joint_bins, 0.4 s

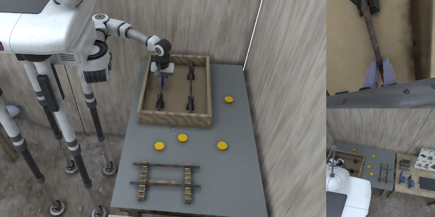R joints -105 90 92 136 91 89 59, 507 198 61, 0 0 -100, -100 0 0, 11. Torso joints 612. Base. Camera 596 -930 1070, -5 68 -73, 100 8 1

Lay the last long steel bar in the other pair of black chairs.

128 128 128 128 128 128 128 82 128 128 128 128
